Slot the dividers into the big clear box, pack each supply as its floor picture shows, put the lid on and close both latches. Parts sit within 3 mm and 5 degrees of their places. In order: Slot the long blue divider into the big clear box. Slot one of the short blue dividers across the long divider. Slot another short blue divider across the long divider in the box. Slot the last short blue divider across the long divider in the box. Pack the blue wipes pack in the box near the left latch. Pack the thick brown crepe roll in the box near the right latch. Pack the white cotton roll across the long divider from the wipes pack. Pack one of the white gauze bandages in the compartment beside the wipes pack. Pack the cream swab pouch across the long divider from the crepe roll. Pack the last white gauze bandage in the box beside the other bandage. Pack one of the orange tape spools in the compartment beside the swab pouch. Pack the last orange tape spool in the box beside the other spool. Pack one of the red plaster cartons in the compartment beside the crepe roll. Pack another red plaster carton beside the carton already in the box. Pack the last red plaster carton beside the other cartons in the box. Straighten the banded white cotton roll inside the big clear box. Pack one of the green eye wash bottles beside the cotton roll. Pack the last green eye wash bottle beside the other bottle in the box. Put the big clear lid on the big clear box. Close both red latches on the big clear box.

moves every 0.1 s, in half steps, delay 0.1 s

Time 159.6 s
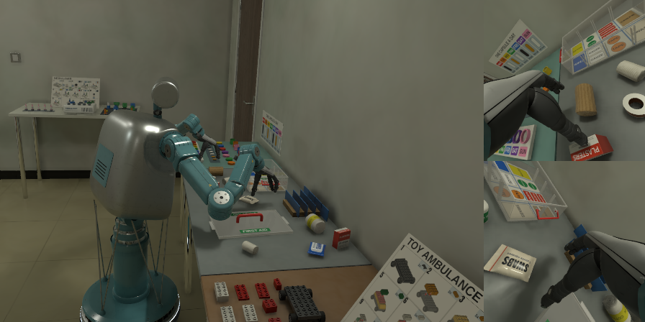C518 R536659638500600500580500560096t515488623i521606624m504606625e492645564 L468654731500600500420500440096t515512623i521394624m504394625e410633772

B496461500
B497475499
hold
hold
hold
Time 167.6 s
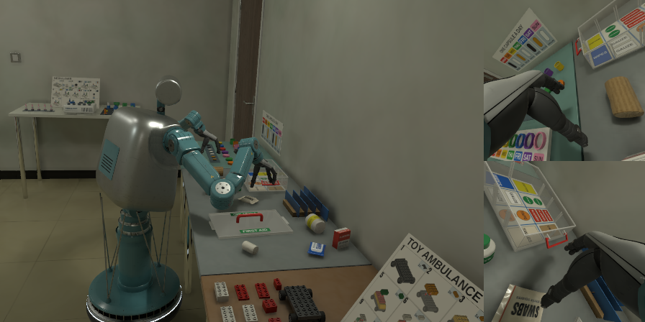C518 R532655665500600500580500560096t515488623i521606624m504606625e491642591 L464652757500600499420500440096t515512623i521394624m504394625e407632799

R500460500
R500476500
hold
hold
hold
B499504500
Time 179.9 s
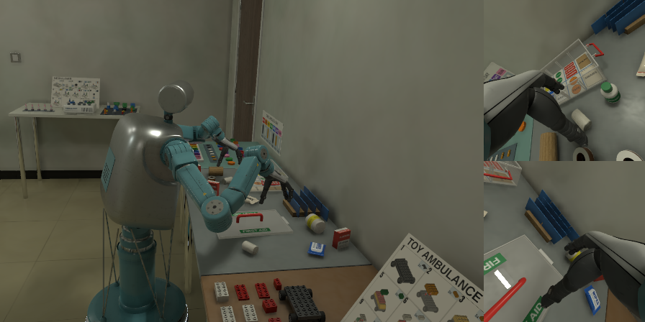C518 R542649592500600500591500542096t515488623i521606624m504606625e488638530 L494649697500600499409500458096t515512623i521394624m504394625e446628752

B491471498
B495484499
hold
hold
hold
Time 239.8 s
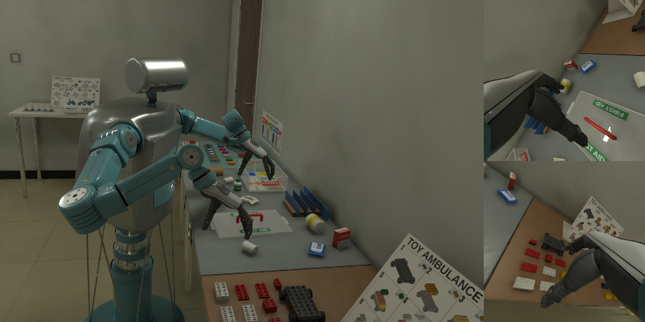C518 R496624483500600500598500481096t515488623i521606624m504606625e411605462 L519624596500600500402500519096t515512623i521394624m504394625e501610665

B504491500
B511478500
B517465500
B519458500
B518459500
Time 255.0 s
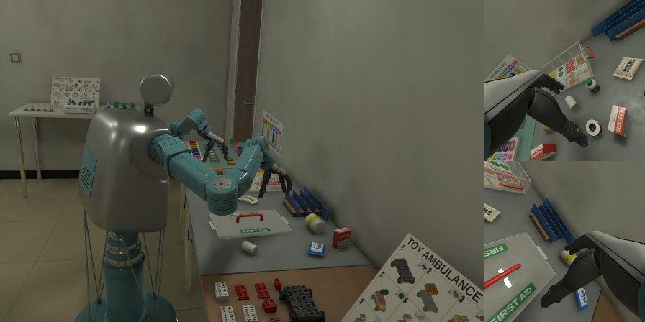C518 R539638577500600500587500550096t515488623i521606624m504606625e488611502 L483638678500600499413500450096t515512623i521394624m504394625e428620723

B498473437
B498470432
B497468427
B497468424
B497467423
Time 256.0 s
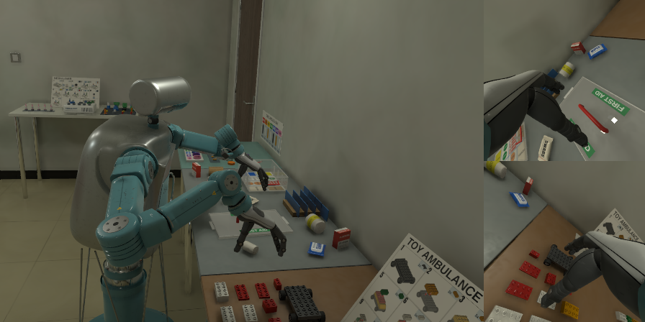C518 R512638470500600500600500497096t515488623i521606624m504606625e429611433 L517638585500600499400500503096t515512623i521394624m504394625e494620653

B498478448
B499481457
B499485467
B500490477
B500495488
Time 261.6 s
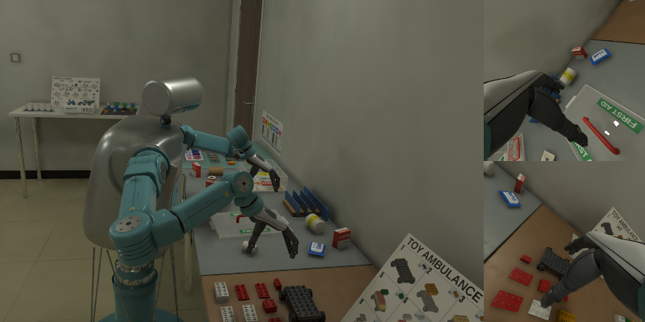C518 R527638482500600500600500502096t515488623i521606624m504606625e447611441 L526638597500600499400500498096t515512623i521394624m504394625e500620663

B499497497
B497486486
B493470470
B489457457
B487451451
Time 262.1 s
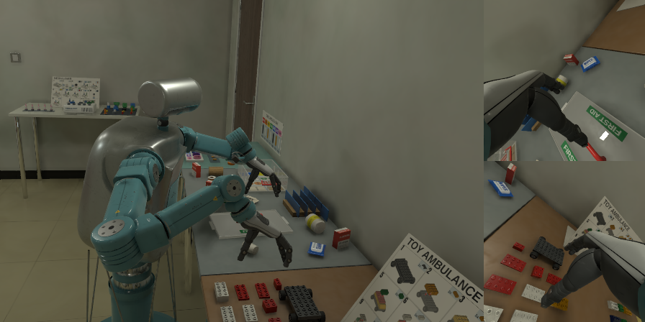C518 R514638456500600500600500492096t515488623i521606624m504606625e433611427 L525638571500600499400500508096t515512623i521394624m504394625e504620644

B488453453
B490461461
B494475474
B498491489
hold
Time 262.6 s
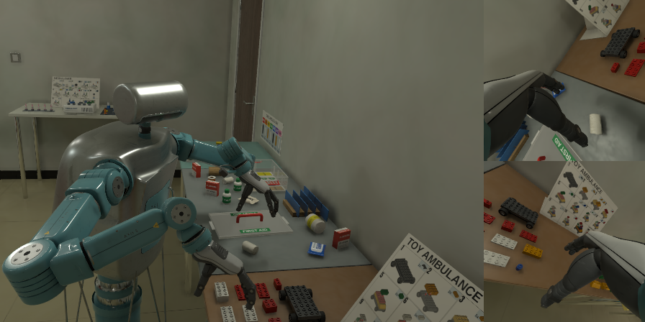C518 R497638431500600500598500481096t515488623i521606624m504606625e410611407 L520637543500600500402500519096t515512623i521394624m504394625e508620614

hold
hold
hold
hold
hold
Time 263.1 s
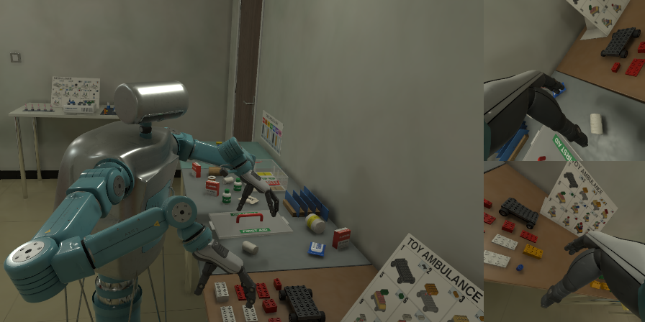C518 R498638432500600500598500482096t515488623i521606624m504606625e410611408 L520638545500600499402500518096t515512623i521394624m504394625e508620615

B500505500
B501518499
B501534499
B501545498
B501549498
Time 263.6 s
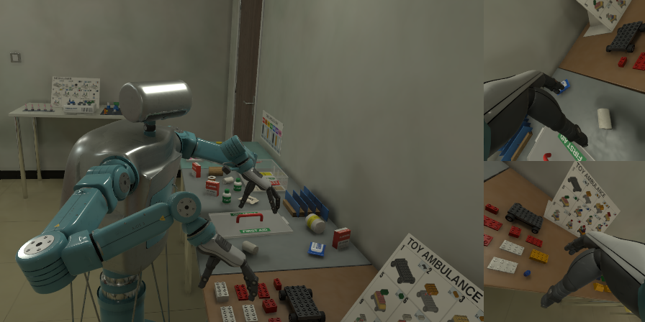C518 R500638445500600500598500481096t515488623i521606624m504606625e413611420 L523638557500600499402500519096t515512623i521394624m504394625e511620627

B502545498
B502534499
B501518499
hold
hold
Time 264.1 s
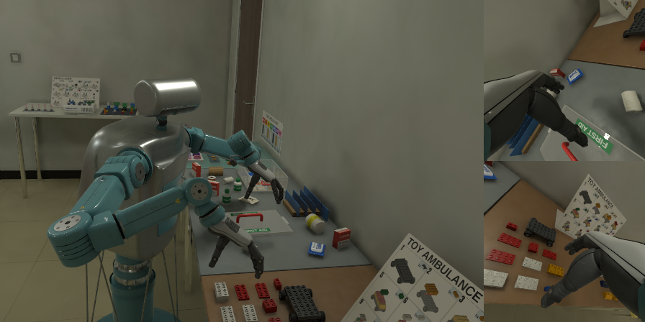C518 R503638459500600499598500481096t515488623i521606624m504606625e415611435 L527638572500600499402500519096t515512623i521394624m504394625e515620642

hold
hold
hold
hold
B501499500
B503490500
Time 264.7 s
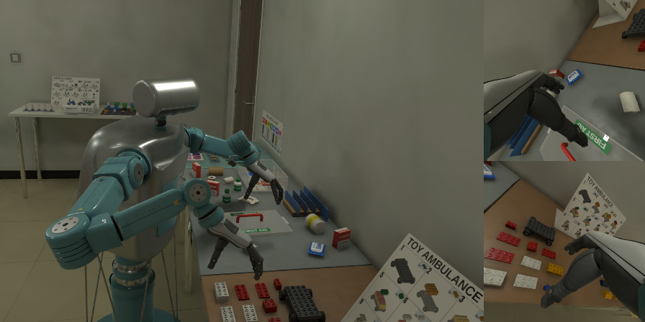C518 R503638459500600500598500481096t515488623i521606624m504606625e415611434 L526638571500600499402500519096t515512623i521394624m504394625e514620641

B507478500
B510471501
B509475501
hold
hold
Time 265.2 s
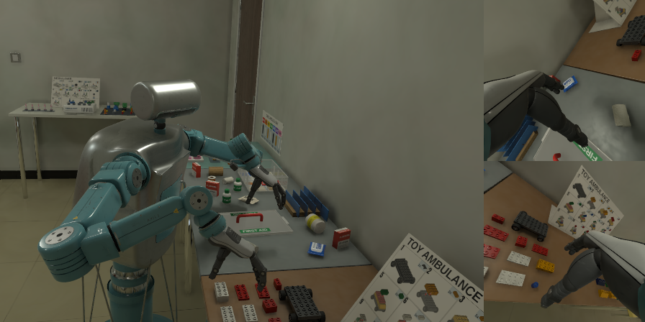C518 R505639446500600500598500481096t515488623i521606624m504606625e417611423 L528638559500600500402500519096t515512623i521394624m504394625e516620630

hold
hold
hold
hold
hold
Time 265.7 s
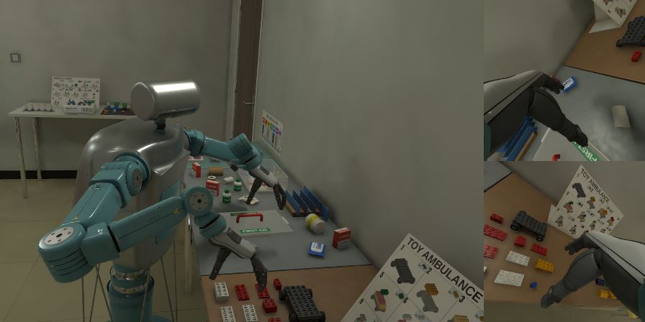C518 R505638448500600500598500481096t515488623i521606624m504606625e417611424 L528638560500600499402500519096t515512623i521394624m504394625e516620630

B499503502
B497513508
B493527517
B490540525
B487549530
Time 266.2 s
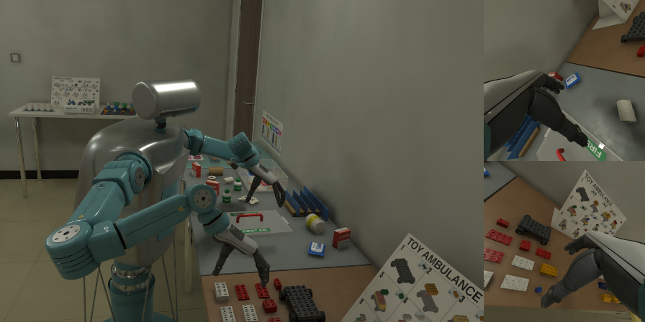C518 R508638459500600500599500484096t515488623i521606624m504606625e423611435 L527638572500600500401500516096t515512623i521394624m504394625e512620646

B485554533
B484556535
B485554534
B487549531
B490540525
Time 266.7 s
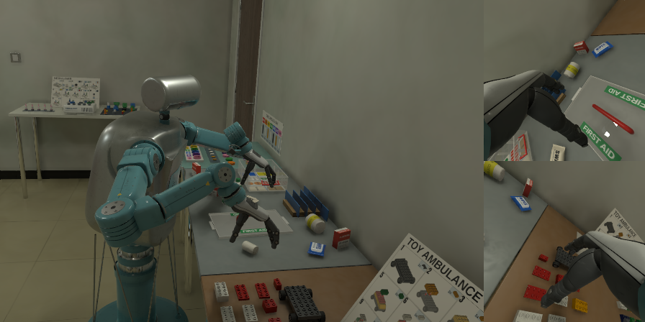C518 R518638508500600499600500498096t515488623i521606624m504606625e436611468 L521638623500600499400500502096t515512623i521394624m504394625e497620689

B493527517
B496513508
hold
hold
hold
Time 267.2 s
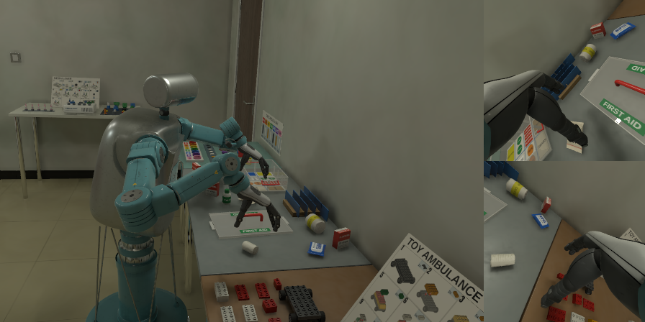C518 R519638519500600499600500502096t515488623i521606624m504606625e438611477 L518638634500600499400500499096t515512623i521394624m504394625e492620700

hold
hold
hold
B499499498
B496493488
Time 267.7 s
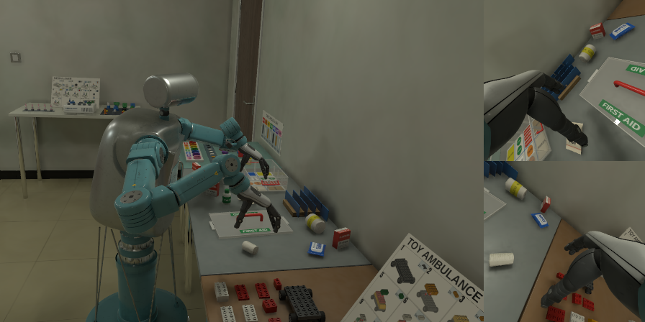C518 R518638518500600499600500501096t515488623i521606624m504606625e438611477 L518638632500600499400500499096t515512623i521394624m504394625e492620699

B490485471
B483477455
B480472446
B480472447
B484477457
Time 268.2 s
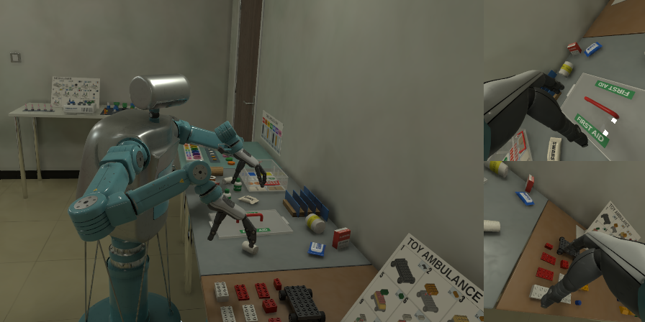C518 R493638488500600500599500485096t515488623i521606624m504606625e407611461 L511638601500600499401500515096t515512623i521394624m504394625e497620671

B490486473
hold
hold
hold
hold
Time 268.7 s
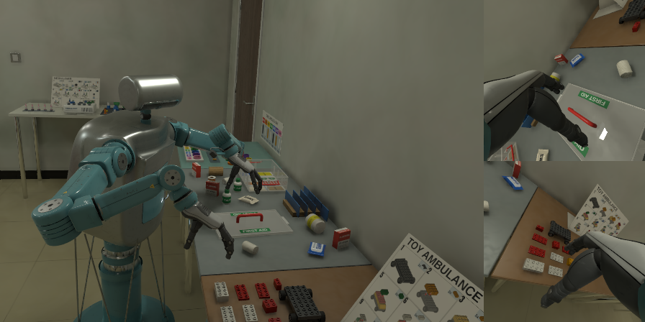C518 R485638481500600500598500480096t515488623i521606624m504606625e397611457 L509638593500600499402500519096t515512623i521394624m504394625e497620663

hold
hold
hold
B504495505
B513485514
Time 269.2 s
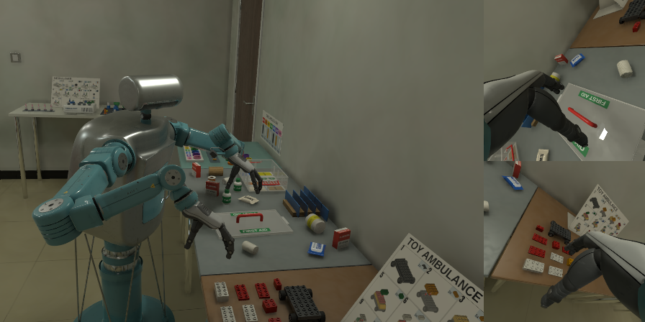C518 R486638481500600499598500481096t515488623i521606624m504606625e398611456 L509637593500600499402500519096t515512623i521394624m504394625e497620663

B523474524
B531465533
B536460538
B537458540
B535461538
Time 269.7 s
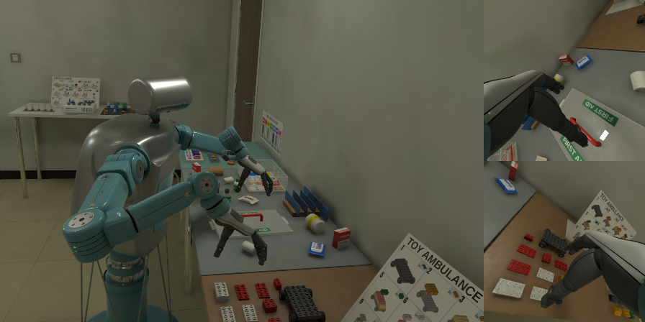C518 R513638472500600500600500493096t515488623i521606624m504606625e429611437 L522638586500600499400500507096t515512623i521394624m504394625e501620655

B530467532
B522476523
B511487513
hold
hold
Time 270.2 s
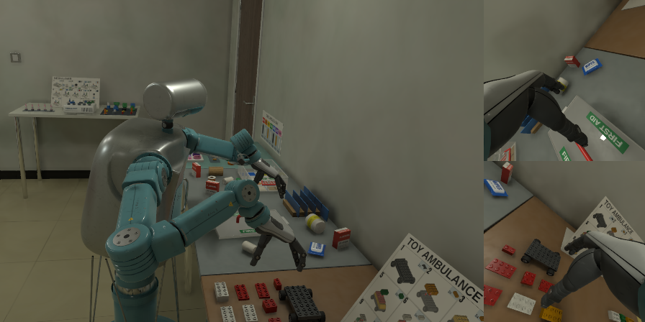C518 R530638468500600500600500501096t515488623i521606624m504606625e449611428 L530638583500600499400500499096t515512623i521394624m504394625e504620650

hold
hold
hold
hold
hold
B502491501
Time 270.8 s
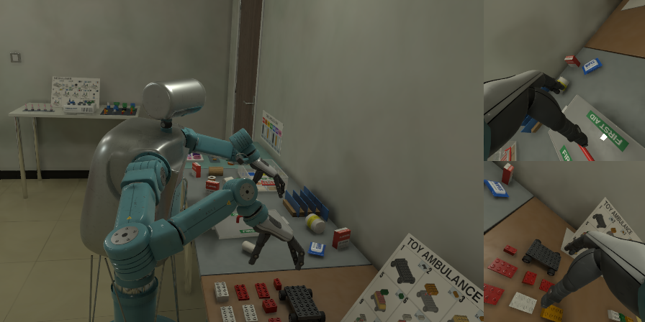C518 R529638469500600499600500501096t515488623i521606624m504606625e448611428 L530638584500600499400500499096t515512623i521394624m504394625e504620650

B504478502
B506469503
B505472502
B503485501
hold
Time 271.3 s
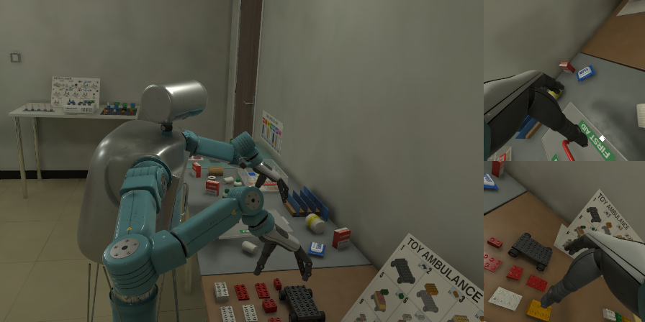C518 R533639457500600500600500501096t515488623i521606624m504606625e452611416 L532638572500600500400500499096t515512623i521394624m504394625e506620639

hold
hold
hold
hold
hold
